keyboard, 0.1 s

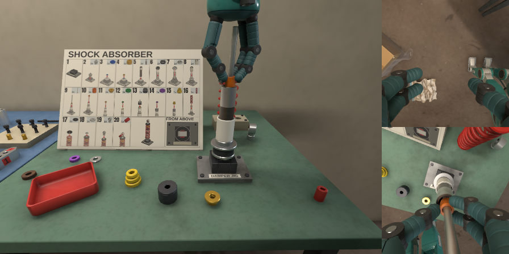R 73 47 344, 4 100 1, 92 -4 38, 10, tips 0 -15 146, 12 13 147, -12 12 147. L -473 -33 -279, 0 100 0, 70 0 72, 60, tips 0 39 145, 12 -38 146, -12 -38 146. Base. Head -46 25. Camera 275, 0 42 91, 100 0 0

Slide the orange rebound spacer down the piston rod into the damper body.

R> f1 x10
